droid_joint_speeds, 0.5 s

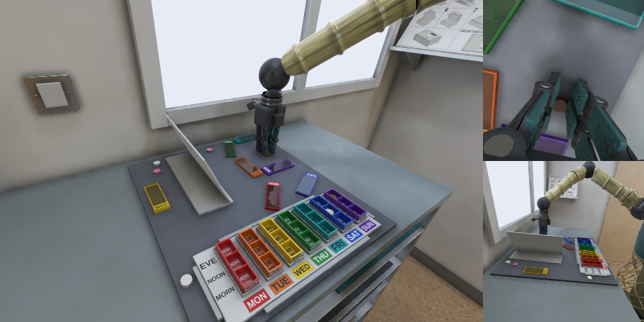R joints 130 35 25 94 -54 -54 46, 801 -349 32, 1 0 -100, -31 -95 0, 19. Torso joints 625. Base. Camera 447 229 398, 52 -67 -53, -77 -64 4

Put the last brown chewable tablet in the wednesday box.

[0.07, 0.00, 0.01, 0.05, 0.01, -0.04, 0.03, 0.86, -0.004, 0.000, 0.000, 0.000]
